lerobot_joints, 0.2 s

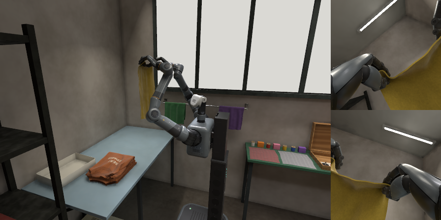R joints 119 66 -46 97 51 -60 65, 492 -69 1660, 85 42 -31, 35 -2 94, 0, tips 17 43 121, 24 57 124, 6 57 124, -13 53 121. L joints 113 48 -28 91 26 -86 41, 493 126 1663, 94 1 -34, -34 1 -94, 0, tips 17 -43 121, 24 -57 124, 6 -57 124, -13 -52 121. Torso joints 598. Base. Camera -242 1374 1680, 39 -89 -26, -92 -40 -1
{"right_j1.pos": 118.7, "right_j2.pos": 66.1, "right_j3.pos": -45.8, "right_j4.pos": 97.0, "right_j5.pos": 50.9, "right_j6.pos": -59.5, "right_j7.pos": 65.2, "right_grip.pos": 0, "right_thumb_x.pos": 17.2, "right_thumb_y.pos": 43.5, "right_thumb_z.pos": 121.3, "right_index_x.pos": 24.4, "right_index_y.pos": 56.9, "right_index_z.pos": 124.2, "right_middle_x.pos": 5.6, "right_middle_y.pos": 56.6, "right_middle_z.pos": 123.8, "right_ring_x.pos": -13.1, "right_ring_y.pos": 52.7, "right_ring_z.pos": 121.2, "left_j1.pos": 113.1, "left_j2.pos": 48.4, "left_j3.pos": -28.1, "left_j4.pos": 91.5, "left_j5.pos": 25.9, "left_j6.pos": -85.5, "left_j7.pos": 40.8, "left_grip.pos": 0, "left_thumb_x.pos": 16.6, "left_thumb_y.pos": -42.6, "left_thumb_z.pos": 121.4, "left_index_x.pos": 24.4, "left_index_y.pos": -56.8, "left_index_z.pos": 124.3, "left_middle_x.pos": 5.6, "left_middle_y.pos": -57.4, "left_middle_z.pos": 124.1, "left_ring_x.pos": -13.0, "left_ring_y.pos": -52.3, "left_ring_z.pos": 121.3, "t1.pos": 598.0, "forward.pos": 0.0, "left.pos": 0.0, "turn_left.pos": 0.0}

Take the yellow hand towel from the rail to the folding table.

{"right_j1.pos": 118.3, "right_j2.pos": 66.2, "right_j3.pos": -45.8, "right_j4.pos": 97.1, "right_j5.pos": 50.7, "right_j6.pos": -59.1, "right_j7.pos": 65.2, "right_grip.pos": 0, "right_thumb_x.pos": 19.4, "right_thumb_y.pos": 55.8, "right_thumb_z.pos": 116.1, "right_index_x.pos": 23.4, "right_index_y.pos": 46.3, "right_index_z.pos": 120.1, "right_middle_x.pos": 5.6, "right_middle_y.pos": 53.4, "right_middle_z.pos": 122.5, "right_ring_x.pos": -13.2, "right_ring_y.pos": 52.6, "right_ring_z.pos": 121.2, "left_j1.pos": 112.8, "left_j2.pos": 48.2, "left_j3.pos": -28.2, "left_j4.pos": 91.4, "left_j5.pos": 25.6, "left_j6.pos": -85.2, "left_j7.pos": 41.0, "left_grip.pos": 0, "left_thumb_x.pos": 18.7, "left_thumb_y.pos": -55.3, "left_thumb_z.pos": 116.3, "left_index_x.pos": 23.5, "left_index_y.pos": -46.7, "left_index_z.pos": 120.3, "left_middle_x.pos": 5.6, "left_middle_y.pos": -53.5, "left_middle_z.pos": 122.6, "left_ring_x.pos": -13.1, "left_ring_y.pos": -52.2, "left_ring_z.pos": 121.3, "t1.pos": 597.9, "forward.pos": 0.0, "left.pos": 0.0, "turn_left.pos": 0.0}
